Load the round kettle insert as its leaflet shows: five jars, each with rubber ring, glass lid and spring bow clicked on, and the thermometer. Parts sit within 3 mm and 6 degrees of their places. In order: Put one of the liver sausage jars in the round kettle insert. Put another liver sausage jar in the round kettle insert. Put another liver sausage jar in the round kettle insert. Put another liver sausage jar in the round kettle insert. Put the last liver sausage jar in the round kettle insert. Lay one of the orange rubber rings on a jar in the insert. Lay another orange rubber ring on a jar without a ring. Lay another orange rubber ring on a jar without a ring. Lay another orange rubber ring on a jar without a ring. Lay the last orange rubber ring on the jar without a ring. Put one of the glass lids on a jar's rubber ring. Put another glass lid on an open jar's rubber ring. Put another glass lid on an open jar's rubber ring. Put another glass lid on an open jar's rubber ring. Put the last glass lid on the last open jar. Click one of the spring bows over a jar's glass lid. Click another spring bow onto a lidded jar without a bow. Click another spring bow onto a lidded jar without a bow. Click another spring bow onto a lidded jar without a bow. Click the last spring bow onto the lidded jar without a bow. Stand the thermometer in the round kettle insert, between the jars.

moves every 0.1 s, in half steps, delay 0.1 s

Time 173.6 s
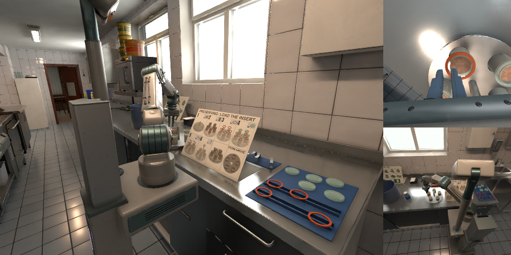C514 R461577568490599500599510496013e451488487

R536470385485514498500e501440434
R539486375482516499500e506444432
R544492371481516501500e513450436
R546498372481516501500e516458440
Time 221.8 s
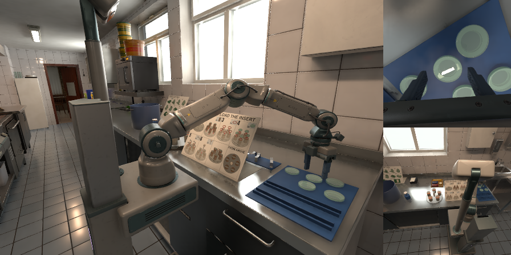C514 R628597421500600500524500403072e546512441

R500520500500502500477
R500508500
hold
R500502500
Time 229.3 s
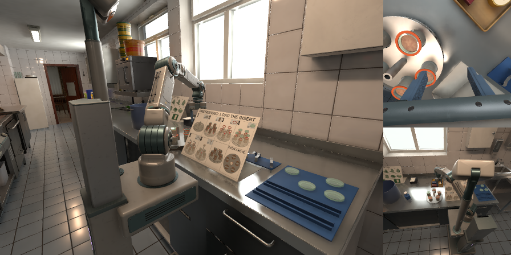C514 R513566548498600491599500484071e470482481

R609502431496506500500e541494484
R605506424e544494479
R604508419e544492479
R600512414e542494478
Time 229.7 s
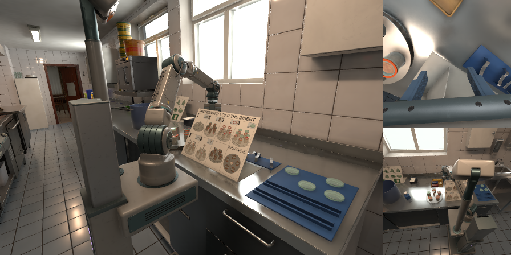C514 R536566533498599489598500481071e479481478

R597512415
R594514411500498500500
R592514407
R590516406501496498500
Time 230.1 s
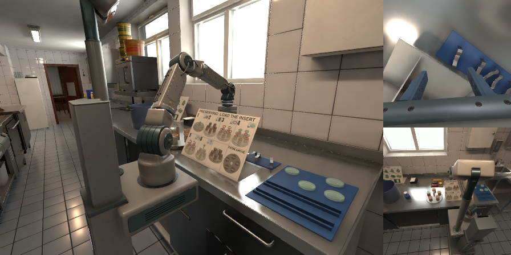C514 R555569515498599489598500482071e489480473

R588518405501496498500
R585518403500496500500e547506478
R584518401500496500500e549510479
R583520402503496499500e552510474
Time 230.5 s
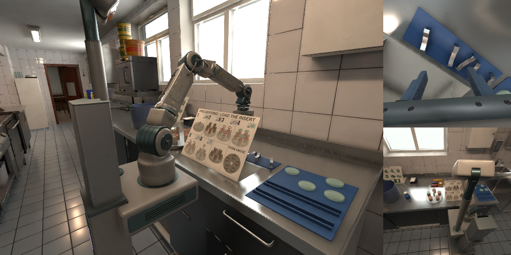C514 R573573494498599489599500484071e499480467

R582522401e556512470
R581522399503498499500e557516468
R578524399504500498500e557518465
R576526398505500499500e559520462
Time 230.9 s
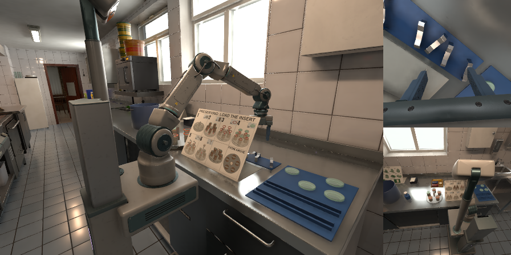C514 R590577473499600491599500486071e511483461

R575528397505502499500e561524457
R573530396507502499500e561528454
R568534396508504498500
R558540406508504498500
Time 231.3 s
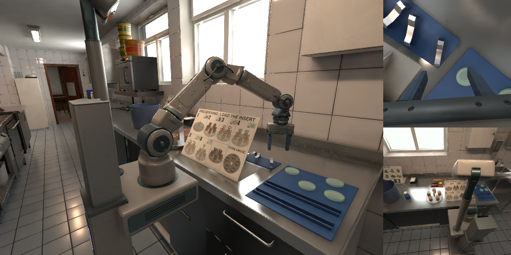C514 R605583452499600496599501485071e523488453

R544548426505504499500
R529546452504502498500
R516538477
R505524491
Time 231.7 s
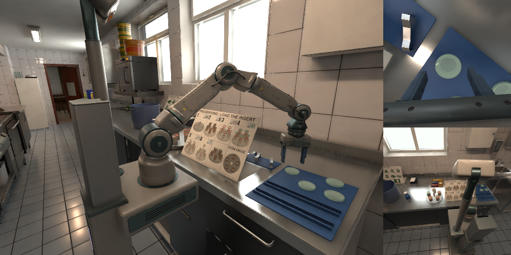C514 R614593438500600500599500483071e534495444

hold
hold
hold
hold
R500506500
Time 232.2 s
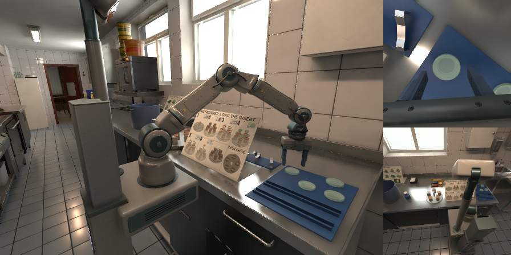C514 R614595437500600500599500483071e535496444

R500516500
R499528502
R499534502
R500528500
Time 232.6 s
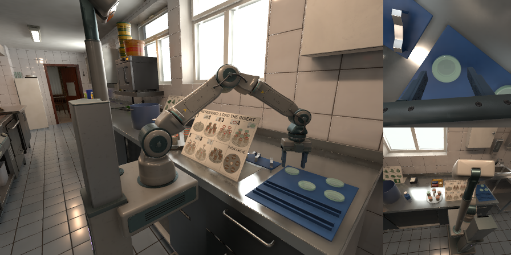C514 R614598437500600500599500483071e536497444

R500518500500502500478
R500508500
hold
hold
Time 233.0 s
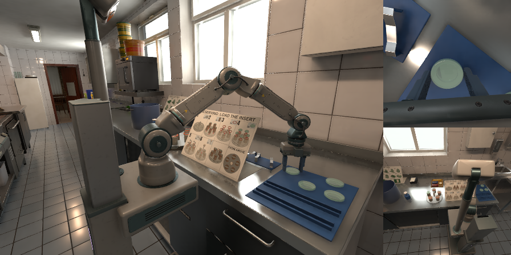C514 R614602438500600500598500482058e537499444

R500500500
R499486502
R496470507500498500500
R483448530500496500500
R467434557500494500500
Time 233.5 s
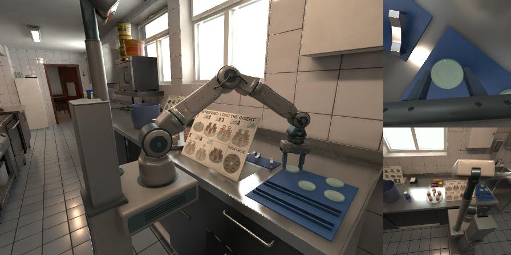C514 R613598439500600500598500483058e536498444

R451436585500494500500e445456540
R443446601500494500500
R436456608499494502500
R431460608499494502500
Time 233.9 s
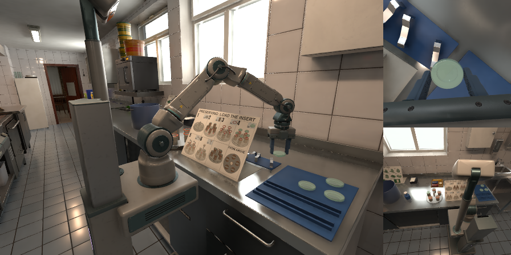C514 R603586457501600500599499487058e525489451

R428464606500494500500
R428466606
R423466603e440478533
R422468601e440482533
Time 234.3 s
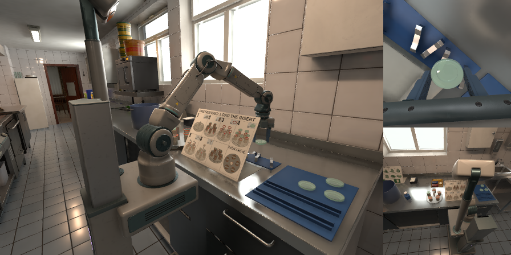C514 R589578479501600500600499490058e513482458

R416470599501502503500e442482529
R415472597499504502500
R413474596500506500500
R411474596500506500500
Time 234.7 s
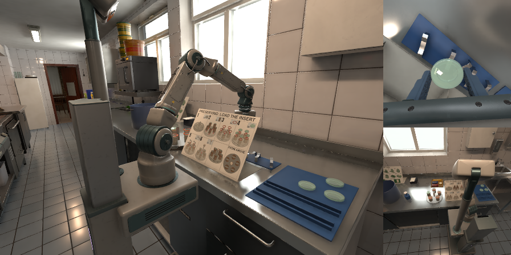C514 R572572500500600499599500488058e500478464

R408474593500506500500
R408476593500506500500
R406478592502506501500
R405478591502506501500e451504525
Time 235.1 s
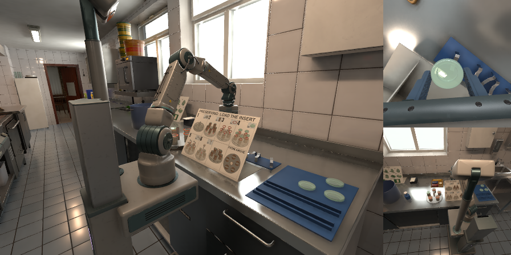C514 R553567520501600500599499484058e489476468

R402482587500506500500
R399486585
R396490581499502502500
R394494577
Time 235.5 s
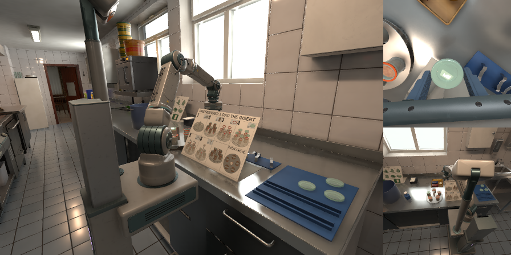C514 R532564538501600500598499480058e479477473

R391502574500502500500
R389508570e451518530
R388516567500498500500e450522531
R392524565e456526533
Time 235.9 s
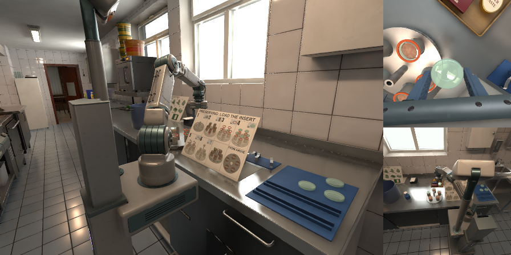C514 R509565554501600500598499479058e470480479

R410538552e466528531
R433546538502498501500e473526526
R462542522
R485532510
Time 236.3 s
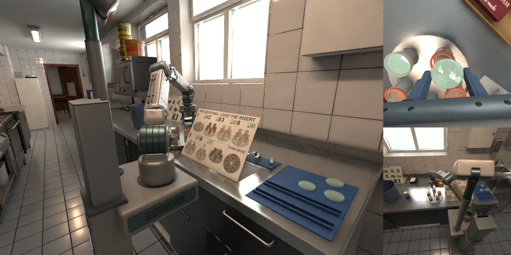C514 R492573564500600500598500481058e462486485

R497518501
hold
hold
hold
R502506501
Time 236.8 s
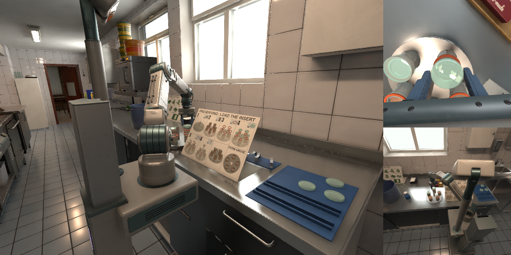C514 R491576565500600500598500481058e462487487

R501516503
R501522503
R500524500
R500520500
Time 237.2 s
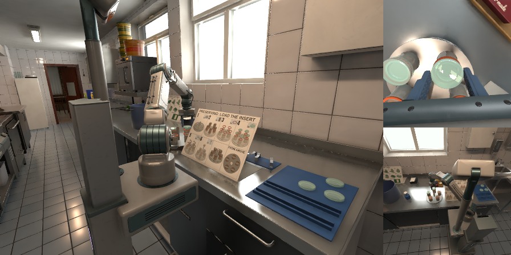C514 R492579565500600500598500481058e462489488

R500514500
R500508500
hold
hold
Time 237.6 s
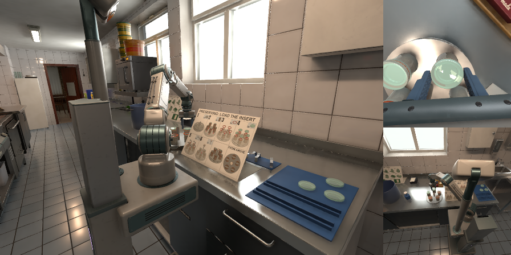C514 R491582565500600500598500481058e462490489

R500502500500500500514
hold
hold
hold
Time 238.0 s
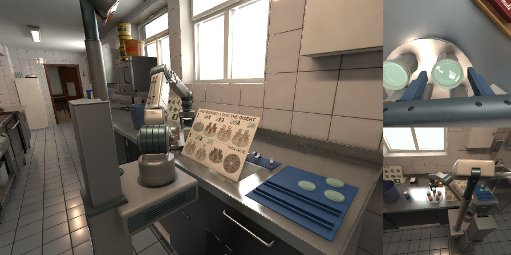C514 R491582565500600500598500481072e462490489

R500498500
R500486500
R504468498
R523446483497504501500
R550434469495506501500
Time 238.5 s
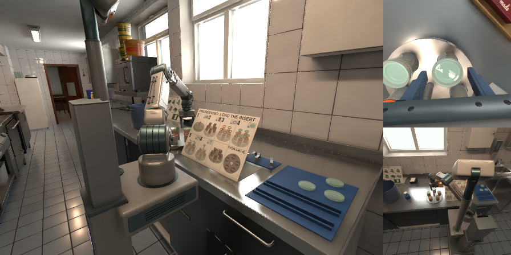C514 R491579565500600500598500481072e462489488

R578440448493508501500
R595456434492510502500
R604470426492510502500e537480475
R608480424492510502500e538484478
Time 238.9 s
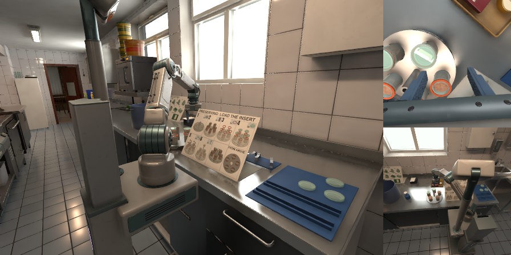C514 R505568555499600496597500476072e468483482

R605486422495508501500e539484476
R603490416495506501500e542486475
R602494413496504500500
R599498411496504500500
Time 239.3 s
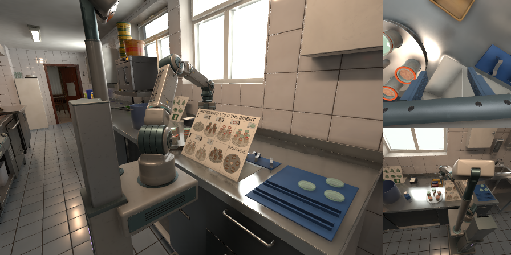C514 R527564538497600492595500470072e477480477

R595502409
R593506406497502501500
R591506405497500501500
R589508404497500501500e540500482
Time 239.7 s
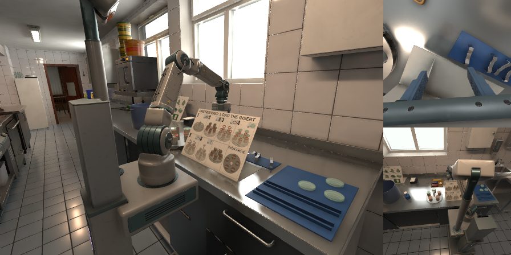C514 R547565519496599489595500468072e486477471

R588510403497498501500e539504483
R586510402497498501500
R587510400497498501500
R585510399
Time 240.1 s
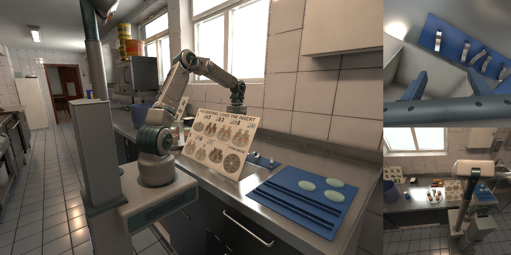C514 R565566499496599488595500469072e495478467

R584512398498498499500
R582514397498498499500
R580516396
R578516395501498498500e553520475
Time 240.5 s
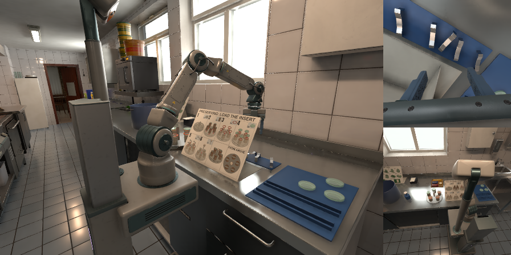C514 R582569477496599486596500470072e506480462

R572520394503496499500e554518471
R567524391504496498500e553518463
R562526388505496499500
R555530384506494497500
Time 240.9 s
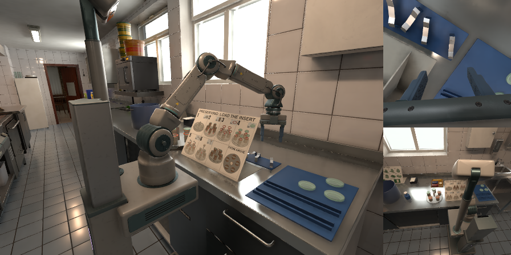C514 R598573455496599488596500473072e517484455

R546532383508492498500
R541536383509492496500
R534538384509492496500
R528544387511490497500
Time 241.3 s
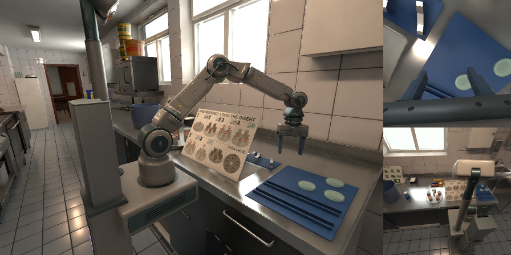C514 R607580431498600493597500477072e527487443

R520550405510490499500
R514552427506494497500e532524461
R507546460504496498500
R502532485
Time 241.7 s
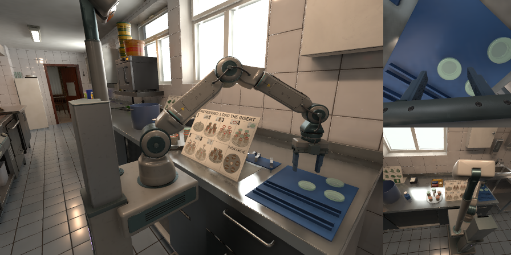C514 R612590410500600499599500483072e535492431

R500518496
hold
hold
hold
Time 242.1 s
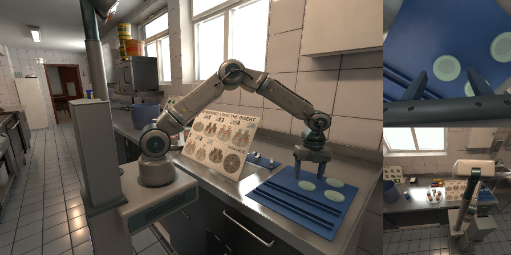C514 R612595408500600500599500484072e537494430

hold
R498506499
R498516496
R499528495
R500534496
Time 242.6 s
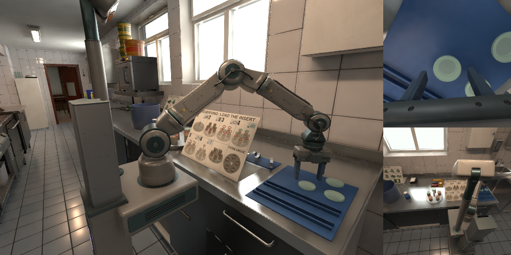C514 R612596408500600500599500484072e537494430

R500530500
R500520500500500500478
hold
hold
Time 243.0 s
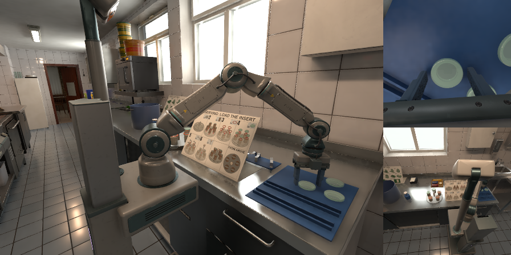C514 R612602408500600500599500484066e539497429

R500502500
R500500500
R499486502
R500470509500500500490
R497450537
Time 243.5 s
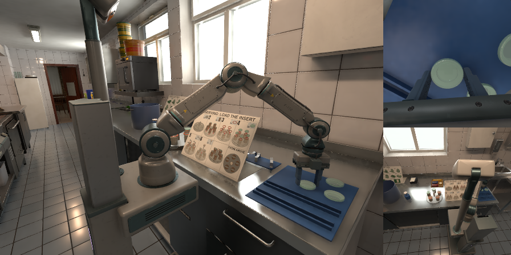C514 R612600408500600500599500484058e539496429

R492438571
R485440602
R481450618e462476559
R475460624
